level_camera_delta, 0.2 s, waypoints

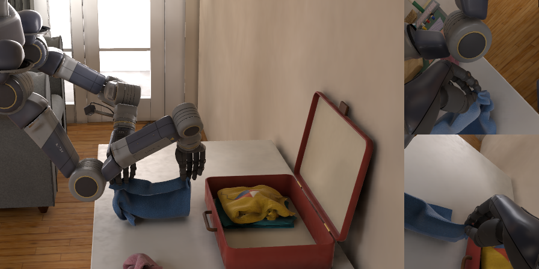R -35 726 1605, 0 100 1, 5 -1 100, 0, tips 17 46 122, 21 58 126, 3 53 124, -12 49 121, -27 51 110. L -220 731 1591, 0 100 -1, 5 1 100, 0, tips 15 -46 122, 27 -54 125, 4 -58 126, -12 -51 122, -27 -52 109. Base. Camera 858, 1 35 94, 100 -2 0

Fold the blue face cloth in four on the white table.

R500488530501497501500t503529483i498477489m501492496r500500500l500500500 L497488529500496500500t505472484i493517492m500512494r500501500l500500500 B500500500
